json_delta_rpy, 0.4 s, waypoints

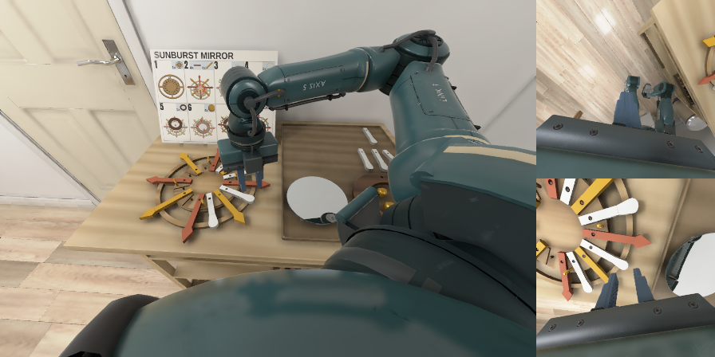R 347 -191 875, 1 1 -100, -32 -95 -1, 28. L 328 247 975, -2 -1 -100, -3 -100 1, 0. Base. Head -37 46. Camera 94 -49 1189, 56 -42 -72, -61 -80 0

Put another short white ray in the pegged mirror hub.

{"right": {"position": {"x": -46.1, "y": -147.6, "z": -0.1}, "rotation": {"roll": -0.4, "pitch": 0.5, "yaw": -2.5}}, "left": {"position": {"x": 0.0, "y": 0.1, "z": 0.1}, "rotation": {"roll": 0.1, "pitch": 0.0, "yaw": 0.0}}, "base": {"forward": -0.1, "left": 0.2, "turn_left": 0.0}}
